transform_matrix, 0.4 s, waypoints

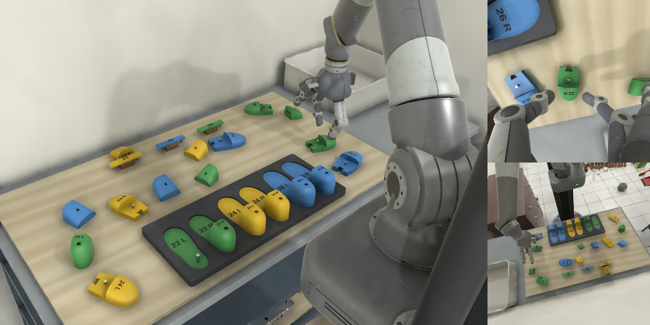R 545 -361 82, 0 0 -100, 95 -32 0, 50, tips 0 -38 176, 30 125 156, 0 36 178, -30 125 157. Base. Camera -168 576 781, 60 -54 -59, -64 -76 3
matrix: 0.319 0.948 0.003 0.545 0.948 -0.319 -0.001 -0.361 0.000 0.003 -1.000 0.082; gripper: 0.050; thumb: 0.000 -0.038 0.176; index: 0.030 0.125 0.156; middle: 0.000 0.036 0.178; ring: -0.030 0.125 0.157
base: 0.000 0.000 0.000

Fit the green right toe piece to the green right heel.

matrix: 0.320 0.947 0.002 0.544 0.947 -0.320 -0.001 -0.359 0.000 0.003 -1.000 0.042; gripper: 0.062; thumb: 0.000 -0.044 0.176; middle: 0.000 0.042 0.178
base: 0.000 0.000 0.001
